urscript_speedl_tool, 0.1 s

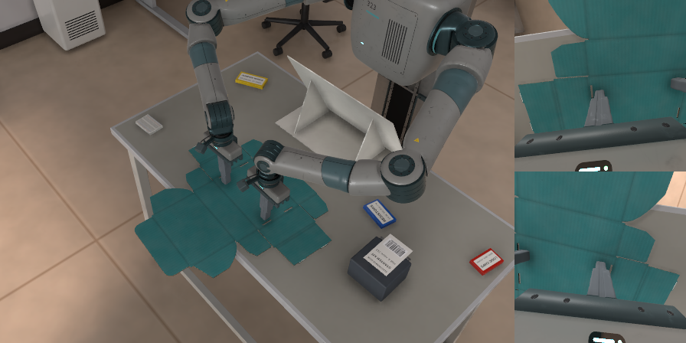R -90 1270 1104, 4 100 -4, -66 5 75, 0. L 32 1270 966, -3 100 4, -66 -5 75, 0. Base. Camera 1285, 0 75 67, 100 -1 0

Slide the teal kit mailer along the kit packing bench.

speedl(in_tool([0.000, 0.000, 0.000, 0.00, 0.00, 0.00]), a=5) # right
rq_move(255) # right
speedl(in_tool([0.000, 0.000, 0.000, 0.00, 0.00, 0.00]), a=5) # left
rq_move(255) # left
set_base([0.000, 0.000, 0.00])
